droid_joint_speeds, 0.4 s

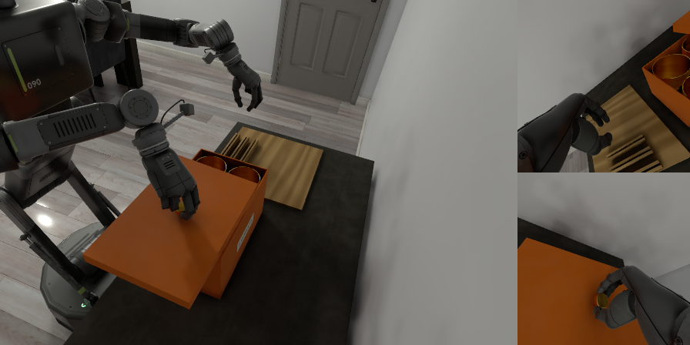R joints 92 28 -89 90 -125 86 -98, 576 -123 279, 0 0 -100, 94 -33 0, 21, tips 16 28 124, 24 63 125, 6 64 125, -10 42 56, -22 42 51. L joints 52 63 -41 111 54 -82 42, 490 337 271, 0 0 -100, -100 -10 0, 18, tips 13 -30 124, 22 -63 125, 4 -64 125, -9 -40 59, -21 -38 54. Torso joints 376. Base. Camera 887 -503 826, -27 69 -67, 90 43 9

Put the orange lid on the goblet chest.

[-0.03, -0.53, 0.01, -0.27, -0.05, 0.15, 0.22, 0.93, 0.000, 0.000, 0.000, 0.000, 0.000, 0.000, 0.000, 0.000, 0.000, 0.000, 0.000, 0.000, 0.000, 0.000, 0.000, 0.00, 0.00, 0.00, 0.00, 0.00, 0.00, 0.00, 0.81, 0.000, 0.000, 0.000, 0.000, 0.000, 0.000, 0.000, 0.000, 0.000, 0.000, 0.000, 0.000, 0.000, 0.000, 0.000, -0.001, 0.000, 0.000, 0.000]
